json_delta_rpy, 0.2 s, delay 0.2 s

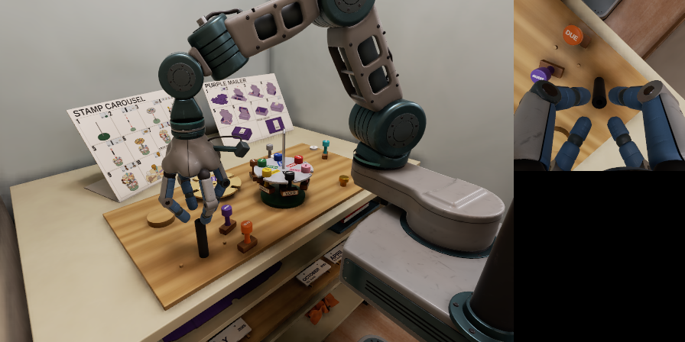R 386 347 132, 0 0 -100, 2 100 0, 38, tips 0 -28 157, 29 0 158, 0 29 158, -28 0 157. Base. Camera -85 543 452, 73 -53 -43, -60 -80 -2

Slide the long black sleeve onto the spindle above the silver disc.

{"arm": {"position": {"x": -0.3, "y": 0.4, "z": -24.7}}}
